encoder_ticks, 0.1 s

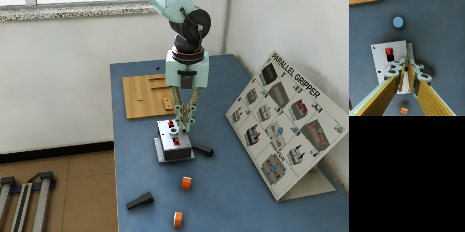R joints -17 42 94 0 44 -58, 820 235 97, -1 0 -100, 96 -26 -1, 7. Torso joints 22. Camera 628 -513 710, 16 78 -60, 98 -20 1
1860,2526,3119,2049,2553,1386,7,22

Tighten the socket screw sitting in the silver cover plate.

1861,2527,3117,2047,2549,1602,0,22
